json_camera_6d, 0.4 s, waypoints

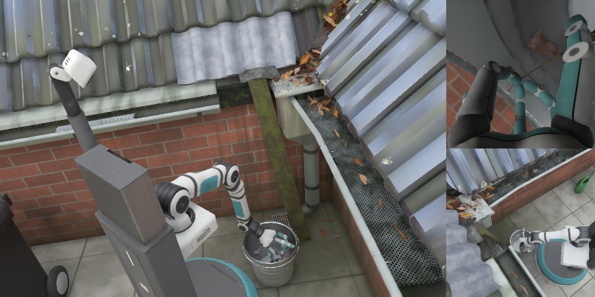R 325 526 1857, 83 56 -5, 43 -59 69, 8, tips 0 -11 133, 100 -33 139, 8 11 133, -8 9 133, -105 -34 137. Camera 1756, -16 -80 -58
{"arm": {"position": [0.325, 0.526, 1.857], "rotation": [-0.353, 0.590, 0.726, 0.431, -0.586, 0.686], "gripper": 0.008, "thumb": [0.000, -0.011, 0.133], "index": [0.100, -0.033, 0.139], "middle": [0.008, 0.011, 0.133], "ring": [-0.008, 0.009, 0.133], "little": [-0.105, -0.034, 0.137]}}

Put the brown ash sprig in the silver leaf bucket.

{"arm": {"position": [0.293, 0.467, 1.827], "rotation": [-0.353, 0.590, 0.726, 0.433, -0.585, 0.686], "gripper": 0.040, "thumb": [0.000, -0.029, 0.133], "index": [0.112, -0.036, 0.130], "middle": [0.018, 0.024, 0.133], "ring": [-0.017, 0.023, 0.133], "little": [-0.111, -0.036, 0.130]}}
